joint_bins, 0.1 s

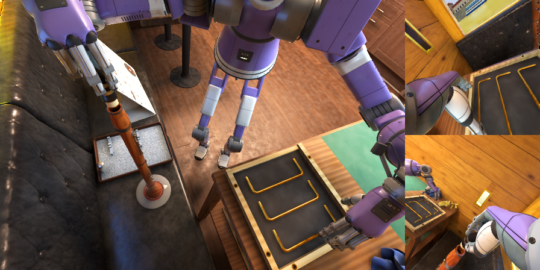R joints 96 60 -22 109 98 -84 -2, 490 -219 688, 17 22 -96, 65 71 28, 15, tips 15 30 124, 27 58 125, 6 62 125, -10 43 56. L joints 49 56 0 108 70 -82 -11, 501 340 447, -1 1 -100, -88 48 1, 96, tips 15 12 123, 21 -106 124, 4 -106 125, -13 -107 122. Torso joints 370. Base. Camera 679 -9 936, -51 -7 -86, -29 95 9

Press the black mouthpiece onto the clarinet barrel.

122 134 130 137 122 135 137 1 128 128 128 128 128 128 128 127 128 128 128 128 128 128 128 128 128 128 128 255 128 128 128 128 128 128 128 128 128 128 128 128 128 128 128 128
